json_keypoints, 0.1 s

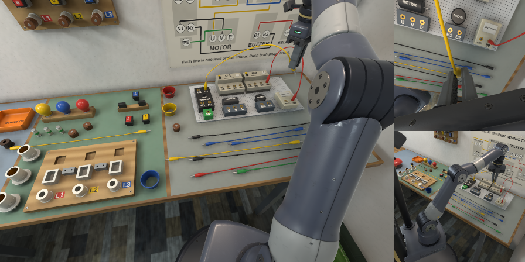R 596 66 234, -4 -8 -100, 88 -48 0, 10. Base. Head 20 52. Camera 12 179 545, 58 21 -79, 34 -94 0
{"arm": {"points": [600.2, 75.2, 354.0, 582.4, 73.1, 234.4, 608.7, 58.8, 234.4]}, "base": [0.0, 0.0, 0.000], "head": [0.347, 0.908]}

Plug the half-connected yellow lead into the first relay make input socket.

{"arm": {"points": [609.0, 102.4, 354.4, 606.0, 114.1, 234.6, 622.1, 102.3, 234.7]}, "base": [0.0, -0.1, 0.000]}
